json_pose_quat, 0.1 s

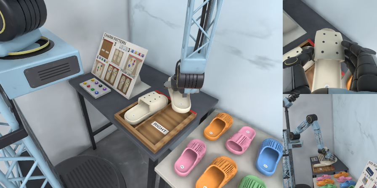R 611 -202 925, 60 47 -65, 68 -73 10, 93, tips 0 -61 176, 30 43 178, 0 55 178, -30 54 178. Camera -1 -584 1399, 53 59 -61, 75 -67 1
{"arm": {"position": [0.611, -0.202, 0.925], "rotation": [0.112, -0.837, -0.352, -0.404], "gripper": 0.093, "thumb": [0.000, -0.061, 0.176], "index": [0.030, 0.043, 0.178], "middle": [0.000, 0.055, 0.178], "ring": [-0.030, 0.054, 0.178]}}

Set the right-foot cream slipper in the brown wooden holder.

{"arm": {"position": [0.568, -0.222, 0.929], "rotation": [0.069, -0.869, -0.263, -0.414], "gripper": 0.078, "thumb": [0.000, -0.048, 0.176], "middle": [0.000, 0.044, 0.178], "ring": [-0.030, 0.044, 0.178]}}
